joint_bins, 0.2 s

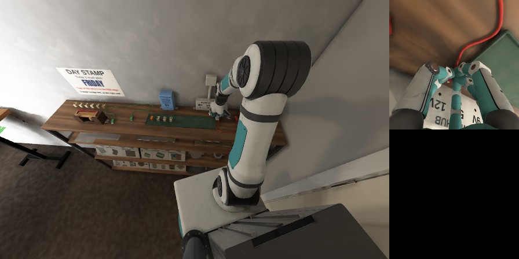R joints 16 17 121 -1 33 -67, 525 -137 19, 16 -6 -99, 61 79 5, 4, tips 0 -9 140, 10 -4 141, 5 6 140, -3 13 142, -14 -10 144. Torso joints 627. Base. Camera 11 166 683, 55 -16 -82, -28 -96 0

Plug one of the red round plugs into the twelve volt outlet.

128 128 128 128 128 128 0 128 126 129 130 127 129 129 130 129 126 130 130 126 127 129 128 128 128 128
